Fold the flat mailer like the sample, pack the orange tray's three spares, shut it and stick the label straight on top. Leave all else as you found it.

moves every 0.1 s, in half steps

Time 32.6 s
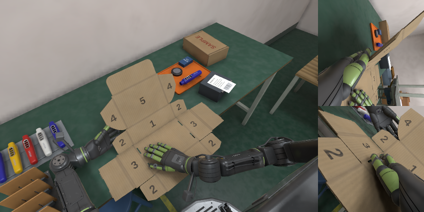C550 R503681322477596515418473550031t555604574i528644593m504656598r482646596l461623585e608653324 L465645336598480502493457410018t555396574i526357598m507367617r486373613l461377585e464637255

Ri500499503r500496504 L525502469530528532500r499503502
Rm502492509r501496505 L525502469528528534500m496508505r499505503
Rm502492510 L523500471524528538500m495511506r499506503
Ri499499503m502491510r501496505 L520498474519528542500m495512507r498506503
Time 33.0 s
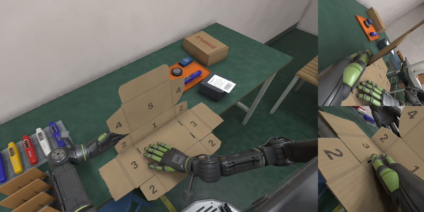C550 R503681322477596515418472549031t555604574i528644595m504656599r482646597l461623585e608653324 L469647329598508482484473405016t555396575i526357598m503372620r485377615l461377585e462636255

Ri499498503m502490511 L518498475518526543500m496513506r498505502
Rm502491510 L518502475517526542500m497510505r499502501
Ri499498503m502490510r500496504 L518504475515524543500m499507502r501498499
Ri499499502m502490510 L518506473518520546500m502502499r501496498
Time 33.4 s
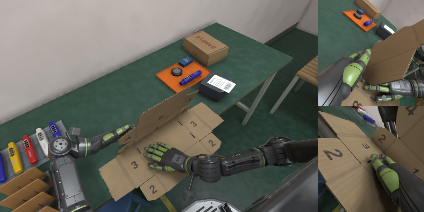C550 R503681322476596515418472549030t555604574i528644596m504655600r482645597l461623585e608653324 L472648324587538469476479405014t555396575i526357598m502376623r484379616l461377585e459634252

L518510473518518546500m504497496r501496498
Ri498498503m503490511 L520516471518518546500m505495495e488496460
L520522468521518543500m505496497e491498451
Rm503489511r501497504 L520526468525516542500m503499500
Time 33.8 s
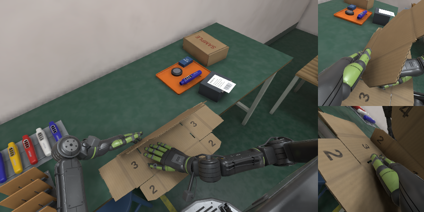C550 R503680322476596515418472549030t555604574i527644597m504654601r482644598l461623585e608654324 L475653317562572469469486406019t555396575i526357598m507367615r485375614l461377585e457633243

Rm503490510 L518528473526516541500m500506506r501500500
Ri499497503 L514526479523514531500m496506506
Rm503489511r501497503 L509518489511508515500m493506506
Rr501498502 L504512496m492509506
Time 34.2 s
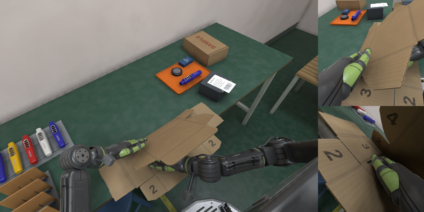C550 R503680322476596515418472549030t555604574i527643597m504654601r482644598l461623585e608653324 L476657314545586477464494407019t555396575i526357598m504366618r486375614l461377585e458634234

Ri499499501 Lm493514507
Ri499498502r501498502 L503508497494500500500m494516507
Ri499498502m504489511 Lm496516507
Lm498515507
Rm503488511 Lm500515507
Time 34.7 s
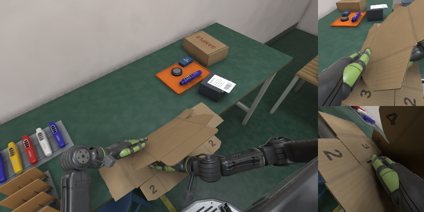C550 R503680322476596515418472549030t555604574i527643597m504654601r483644598l461623585e608653324 L477657314545586478464495407018t555396575i526357598m503369619r486375614l461377585e458634233

Lm502515506
Lm503514506
Rm503488512 Lm503514506
R509516498m503487512 Lm502515506
Rm503487513 L503508494m501516507
Rr500499502 Lm499517507
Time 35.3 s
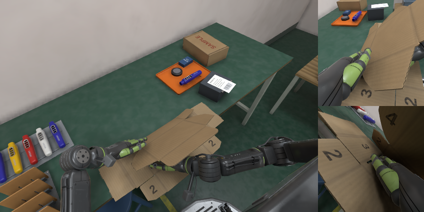C550 R503680322476596515418472549029t555604574i527643597m504653601r483644598l461623585e608653324 L476658315545586478465495407018t555396575i526357598m506369619r486375614l461377585e458634233

Lm497517507
Rr500499501 Lm496517507
Rr501496504 Lm495517507
Rr500499500 L502508493
Rm503487512
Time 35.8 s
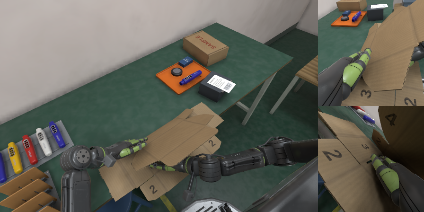C550 R503680322476596515418472549029t555604574i527643597m505653602r483643600l461623585e608653324 L477657315545586478464495407017t555396575i526357598m503370619r486375614l461377585e458634233

Ri499499501m503488512
Rr500500498 Lm499517507
Rr500500498 L493498501486498491500m500517507
Rr500500497 L482478516472490469500
Ri500500501r499500497 L473466530464482452500m501516506
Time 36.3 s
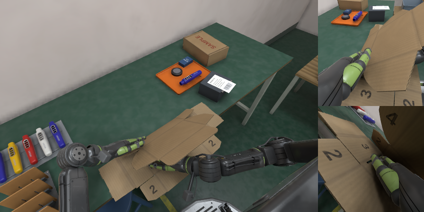C550 R503680322476596515418472549029t555604574i526643597m505653602r483644599l461623585e608653324 L476656315551583475465493406015t555396575i526357598m503374621r486375614l461377585e457634238

Rm503488512r499500497 L471468537469476445500m502508503
Rm503488512r499499498 L474474537474474445500m503494498
Rm503488512r500499502 L474482537476472447500m503484493
Ri500499501m503487512r500500502 L474490540474470448500m502483492
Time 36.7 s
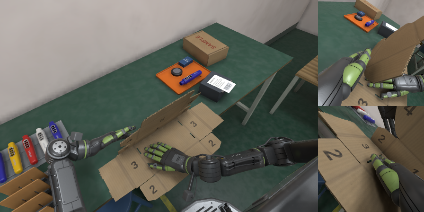C550 R503680322476596515418472549030t555604574i526644597m505654601r482643596l461623585e608653324 L471649323583549472478484404012t555396575i526357598m505380624r486375614l461377585e458633249

L471496545471466451500m499487493
L461496538469466463500m498498499
Ri500499501r501499502 L445494520465470483500m498504502
Ri501500500 L429488494466478501500m499506503
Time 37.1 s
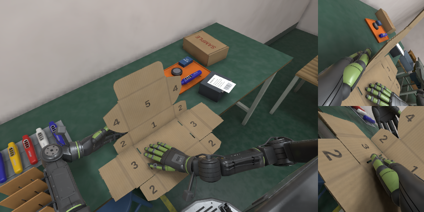C550 R503680322476596515418472549029t555604574i526643598m505654601r482644598l461623585e608653324 L462647332598514490496463407018t555396575i526357598m505368618r486375614l461377585e458632254

Ri500499500m502487512r501500501 L418482464475486517500
Ri500500499r500501500 L425478441490496528500
Ri500500499 L445478428507504537500
R509516498i501500498m502487513 L471482429521510546500
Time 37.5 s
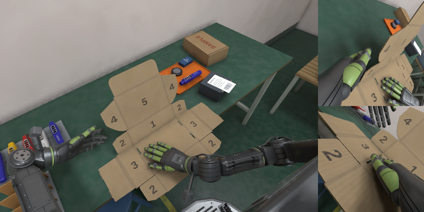C550 R503680322476596515418472549029t555604574i526643598m505653602r482645597l461623585e608653324 L446644321595532493508456410017t555396575i526357598m504371619r486375614l461377585e451624246

R509512498i501500498 L490484433530514551500
R511502498i501500497r500500499 L507486448527518551500
R517488498i501501496 L518486470518518546500
R530478494i500503495r500500499e509492516 L526484487511516542500
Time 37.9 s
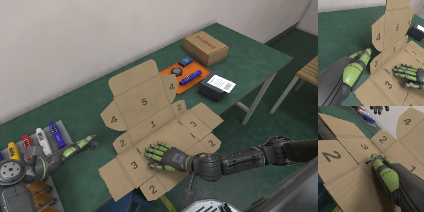C550 R504678322478597514417474549027t555604574i527643597m506650606r483643600l461623585e608653325 L445642310575565492509477403017t555396575i526357598m504371619r486375614l461377585e450623230

R554478488496496496500i499500500m500489509r500499500 L531484499508516541500
R582486480499492499500i499500502m499492507r500499500 L535484503507518540500
R605496469501490501500i500498503m498496503r499503495 L535486503507518540500
R618500466503490503500m498499501r499505494 L534486502507516543500
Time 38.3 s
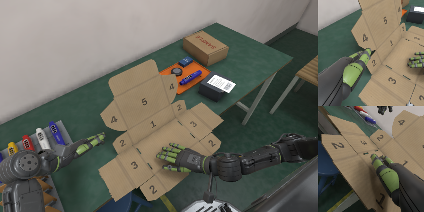C550 R516675319478597513415475546024t555604574i527644596m506641614r483639604l461623585e622651326 L450640310554583488503484401017t555396575i526357598m504371619r486375614l461377585e449621226

R620502466501490504500m499502498 L534486502507516540500
R622504470501488504500m499504496e630448503 L535486503507516540500
R621506476500486503500m500509492e631426510 L535486503508516541500
R624508481500482503500m500510491r500503496e630402509 L535488503507516540500
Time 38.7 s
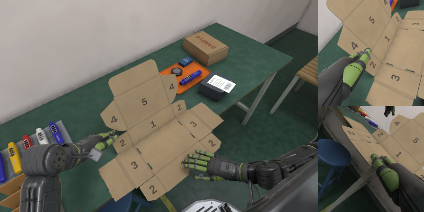C550 R546676311473596512412471537025t555604574i527643597m504645611r482642601l461623585e651640326 L457638310519597489494490401017t555396575i526357598m504371619r486375614l461377585e448619224

R622510486501480504500m500508492e621384508 L534490502507516540500
R601508489501484504500m500505495 L527492503506514533500
R551504494 L513494502502508517500
R513502499499498499500m500501499
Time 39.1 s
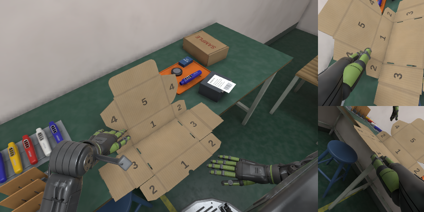C550 R565678308469595510409468528029t555604574i527643597m505654602r483642601l461623585e670621327 L461636311496600492486492401017t555396575i526357598m504371619r486375614l461377585e447618225

hold
L500500500
hold
hold
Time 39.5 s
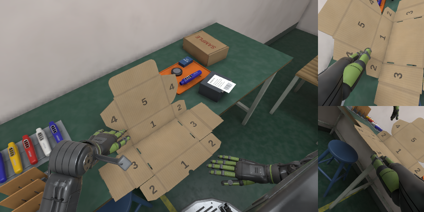C550 R565678308470595509409469527029t555604574i527643597m505653602r483642601l461623585e670621327 L461636311496600492486491401017t555396575i526357598m504371619r486375614l461377585e447618225

R497500503 L501500501
hold
R500500503
hold
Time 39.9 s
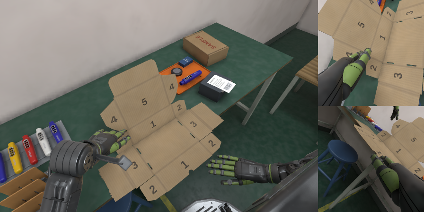C550 R565678309470595509409469528029t555604574i527643597m505654602r483642601l461623585e670621327 L461636311496600492486491401017t555396575i526357598m504371619r486375614l461377585e447618225

hold
hold
Lt509507504i500504504m500501501r500501501
Lt521531521i499511511m500506503r500521507l500506506
Lt513563539i498522518m501514504r502563499l504534519
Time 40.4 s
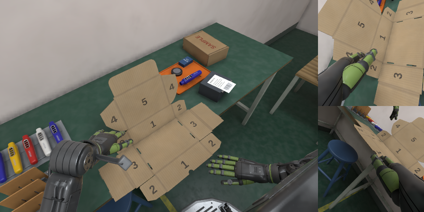C550 R565678309470595509409469528029t555604574i527643597m505654602r483642601l461623585e670621327 L461636311496600492486491401027t570412586i526364606m504375621r486388619l461380589e447618225

Lt478588546i498532521m502518505r504580469l514572507
Lt446586530m502516503r504559448l517575473
Lt447557511r503524458l510548457
Lt472529498l506514467
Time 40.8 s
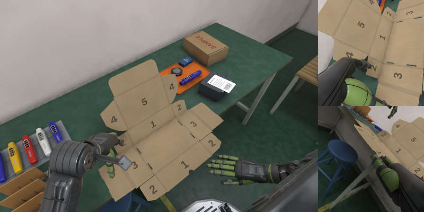C550 R565678309470595509409469528029t555604574i527643597m505654602r483642601l461623585e670621327 L461636311496600492486491401096t523505625i524393624m506393625r490460572l477461566e447618225

Lt492512497i500502501r500501493l504500488
Lt494505498r500499495l501500496
hold
hold
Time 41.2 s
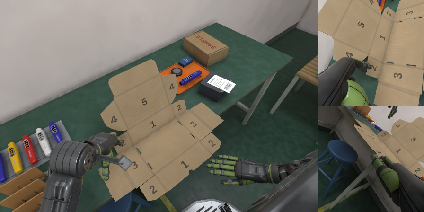C550 R565678309470595509409469528029t555604574i527643597m505654602r483642601l461623585e670621327 L461636311496600492486491401096t516512623i524394624m506394625r490460566l478461559e447618225

Lt499500500
hold
R497514494501500501500 L522502521503512500500
R495540486503502506500 L560508554504536499500
R488548487501506507500 L588512579506554497500
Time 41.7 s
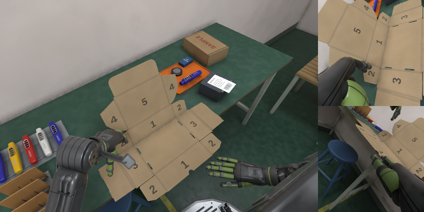C550 R564682307469594511410467528029t555604574i527643597m505654602r483642601l461623585e669624325 L467637316496600494475493404096t515512623i524394624m506394625r490460566l478461559e448621231

R475534496501510504500 L598514587506560497500
R464516505501514501500 L593518583507560496500
R463506510500516500500 L584526577507560496500
R467500508500512500500 L571546563506548497500
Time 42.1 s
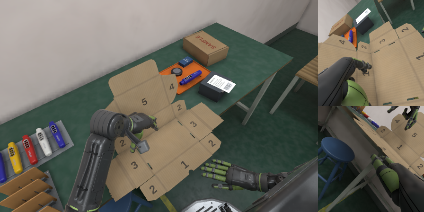C550 R559687308468594514413465535029t555604574i527643597m505654602r483642601l461623585e664633320 L485641332497600499439498421096t515512623i524394624m506394625r490460566l478461559e454627254

R477498505500506500500 L552574548504528499500
R489498502 L531594531503512500500
R496500501500502500500 L519598518501506499500
L509588510
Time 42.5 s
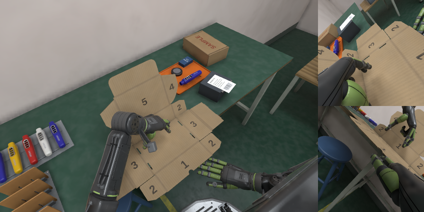C550 R554687309468594515415465539029t555604574i527643597m505654602r483642601l461623585e661636319 L496661342498600502424500435096t515512623i524394624m506394625r490460566l478461559e461633259

L503568503
L500544500501500501500
hold
L499516496
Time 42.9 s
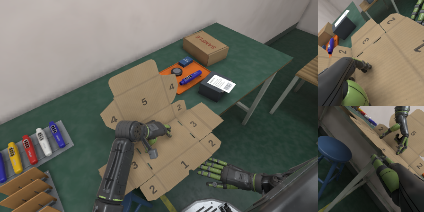C550 R554687309468594515415465539029t555604574i527643597m505654602r483642601l461623585e661636319 L496669343499600504424502435096t515512623i524394624m507395624r490460566l478461559e463636257

Lm499499501
hold
Rr500499500 Lm499498502
Rr500503496
R499498501 Lm499497502
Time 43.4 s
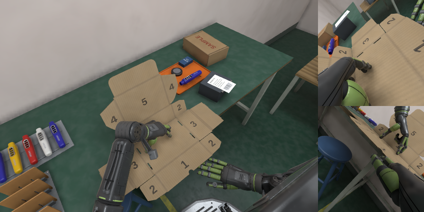C550 R554687309468594515415465539029t555604574i527643597m505654602r483640603l461623585e661636319 L496669343499600505424503435096t515512623i524394624m507395625r490460566l478461559e463637256

R489484497503496503500 L499516499
R471462489504494507500e485510508
R457450491502494509500m500500499
R449446498503496506500l499501499 Lm499496501
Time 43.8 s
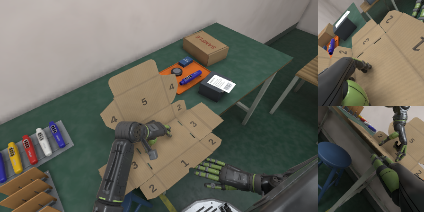C550 R549681307464592516415461536028t555604574i527643597m504652604r483642601l461622587e658638320 L497669343500600505424503435096t515512623i524394624m507395626r490460566l478461559e463636256

R447444510l499501498 Lt500498500
R447446522500500500500m500502498 Lt501497500m499495500
R447452537497502494500l500500499 Lt501496501
R451460550494504487500r499506492l500501499e426518549 Lt501496501m499495500
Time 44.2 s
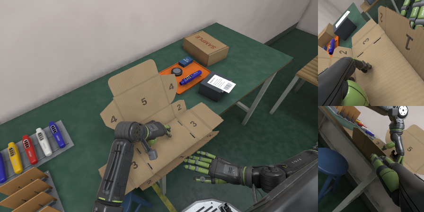C550 R540672309464592515415461536028t555604574i527643597m505650605r483639604l460622585e647644323 L496669342499600505424503435096t515512622i524394624m507395626r490460566l478461559e463636256

R451472556488508475500m500504496r499507491e406516554
R452486554485512463500m499504495r499507491e385516549
R460502545483510461500m499504495r499506491 Lm498495500
R472516534484506468500r500500499
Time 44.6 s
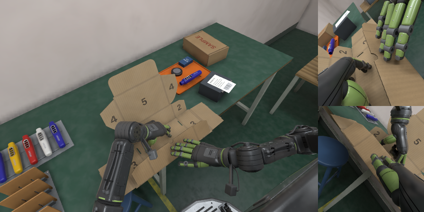C550 R531668320488599507412486544030t555604574i527643597m505654601r483644599l460623585e626647333 L496669342499600505424503435096t515511623i524394624m507394626r490460566l478461559e463636256

R483524526490504480500
R491532522m498501499r499501498
R494534517m497499502r499501498 Lm501498500
R497532514m497498504r498501498 Lt503498501
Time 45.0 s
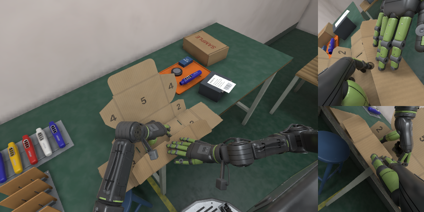C550 R529669322491599506411489545031t555604574i527643597m506658596r484645598l460623585e623647334 L496669342499600505424502435096t514510623i524394624m503392625r490460566l478461559e464636256

Rm496498503r498500498 Lm502498500
Rr498500498 Lt504498500m503499500
Rm496497504r497500498 Lt504498500
Rm495497504r497500498 Lt504497501m504499501
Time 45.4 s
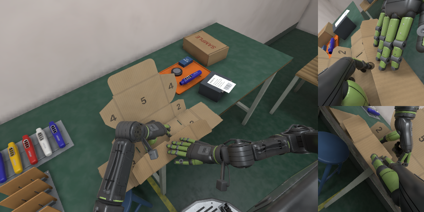C550 R529670322489599507412487545031t555604574i527643597m506658597r484646597l460623585e624647334 L496669343498600505424502435096t514510623i524394624m504392625r490460566l478461559e464636257

Rr497500497 Lt504497501m504500501
Rm495496504r497501496
R497522514r497500497 Lt504497501m504501501
Rm495495505r497500498
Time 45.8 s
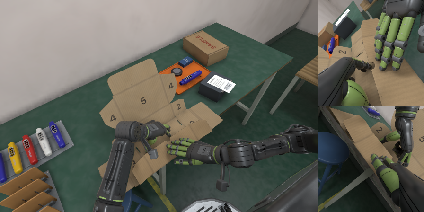C550 R528670322489599507411487545031t555604574i527643597m505657597r482646594l460623585e624647334 L496669343498600505424502435096t515510623i524394624m505392625r490460566l478461559e463636257

Rm495494506r498500499
Rm495494506r499500500 Lm503502501
Rm494493507r500500501
Rm494493507r501502499 Lm504502501
Rm494493506r502499502 Lm504503501
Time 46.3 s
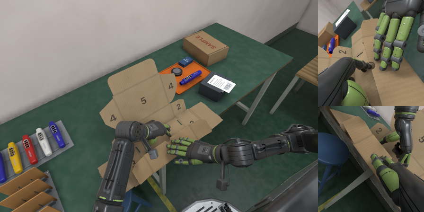C550 R528670322488599507411486544031t555604574i527643597m505656599r481647593l460623585e624647334 L496669343498600505424502435096t516510623i524394624m506392625r490460566l478461559e463636257

Rr502498504
Rm494494504
Rm494492507r500499502
Rm494492509r500499502 Lm502504501
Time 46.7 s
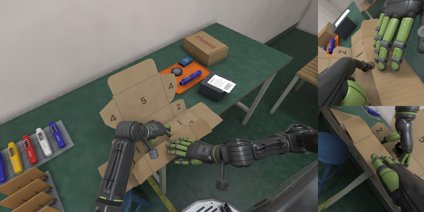C550 R528670322489599507411487544031t555604574i527643597m505657595r482647594l460623585e624647334 L496669343499600505424502435096t515510623i524394624m508392625r490460566l478461559e464636257

Rm494491510
Rm493491511r500498503
Rm493490512r500496505 Lm501504502
Lm500505502
Rm493489512r500496505
Rm493487513
Rm494487514
Rm494486514r501496505 Lm500505502
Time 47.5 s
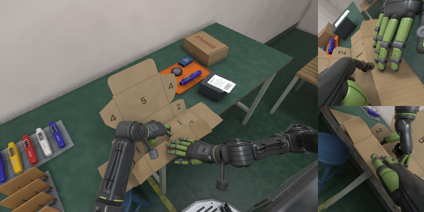C550 R528670322489599508411486544031t555604574i527643597m505656597r482646597l460623585e624647334 L497669343499600505424502435096t516510623i524394624m507393625r490460566l478461559e464636257

Rm494486515
Rr501496504 Lm500506502
R502526511488504481500m493486514r501495505
Rm493489512 Lt502497501m500506502
Rm493488512r501497503
Rm493488513
Rm493486514 Lm499506502
Lm499506501
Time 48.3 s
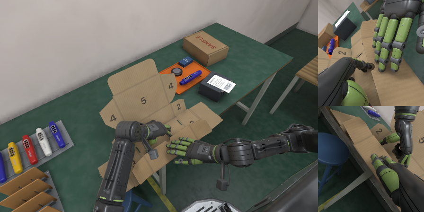C550 R528670322488599507411486544030t555604574i527643597m504656599r482645597l460623585e624647334 L497669343499600505424503435096t516510623i524394624m507393625r490460566l478461559e464636257

Lt502497500
Rm494485515 Lt502498500
Lt502497501
Rm494484515 Lt502498501
hold
Rm494484516 Lt502498500m500506502
Rm494483516
hold
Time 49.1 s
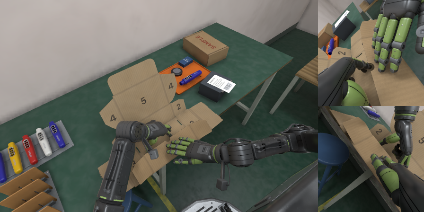C550 R528669322488599507411486544030t555604574i527643597m504655600r482644598l460623585e624647334 L497669343499600505424502436096t516511622i524394624m506393625r490460566l478461559e464636257

hold
Rm494483516
Rm494482516r502498502
Rm494482517
Rm494481517r501499502
Rr501499502
Rr500499501
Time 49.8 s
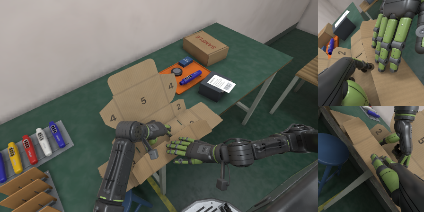C550 R528669322488599508411486544030t555604574i527643597m504655600r483644599l460623585e624647334 L497669343499600505424502436096t516510622i524394624m506393625r490460566l478461559e464636257

Rm494480517 Lm501507502
Lt501498500
R505518506m494480518
R513494499r499500500
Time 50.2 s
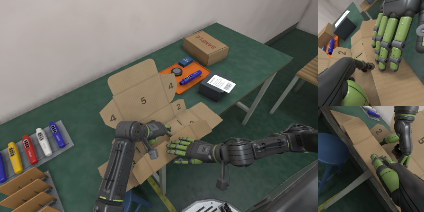C550 R528669322489599507411487544029t555604574i527643597m504653602r483643599l460623585e624647334 L497669343499600505424502435096t516510622i524394624m507393625r490460566l478461559e464636257

R520470490488504478500m494480518
R526458484488500478500m495483513r499501499
R526452481487496480500m498492505r500501499e457492521 Lm499508502
R523450481488494478500m498501499r500501499e447490522 Lt499498501
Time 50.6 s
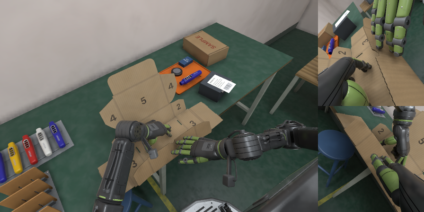C550 R534659318501600501409501542020t555604574i527643597m499634618r483644599l460623585e618646337 L497669343499600505424502435096t517510622i524394624m507393625r490460566l478461559e463636257

R519450482488498475500m504515489e434492514
R513448488487504477500m506517486r500501499e426486516 Lm499508502
R514448501490506480500m506514487r500501499e439466540
R520452522492504483500e467440565 Lt499497500m499507502
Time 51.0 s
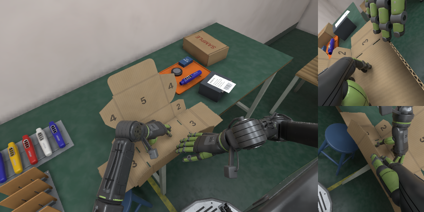C550 R538648316516599493411517543028t555604574i527643597m504652604r483645597l460623585e604642342 L497669343499600505424502435096t516511622i524394624m507394625r490460566l478461559e464636257

R530460551495496488500e520420582 Lm499507502
R543472580496484493500e587402589
R555480599499478499500e629408564
R559488609498480504500
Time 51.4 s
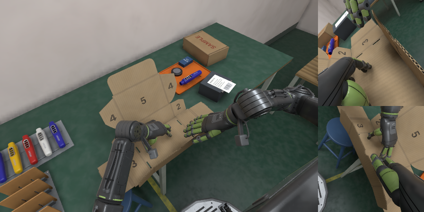C550 R548642333520598494408521532029t555604574i527643597m505653602r483645597l460623585e619623359 L497669343499600505424503435096t516510622i524394624m507394625r490460566l478461559e464636257

R557492610500482506500
R552494610503482506500e613462484 Lm499507502
R535496606502482514500e593472474 L496516496
R510496600503482533500 L496514496
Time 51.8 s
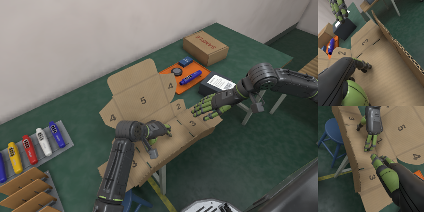C550 R557641354514599497403515521029t555604574i527643597m505653602r483645597l460623585e645614356 L497669343499600505424503435096t516510622i524394624m506394625r490460566l478461559e463637257

R487494596506484551500
R469496591509484560500
R458496587509484563500
R451496586508484565500
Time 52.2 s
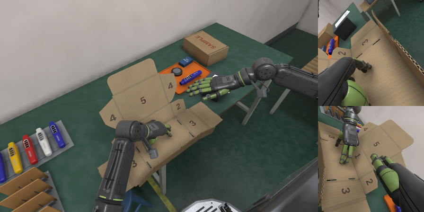C550 R549639377467594501406467506029t555604574i527643597m505653602r483645597l460623585e655615349 L497669343499600505424503435096t515509622i524394624m506394625r490460566l478461559e463636257

R460498572507490556500
R478502539504496529500
Lm499506501
R497498497
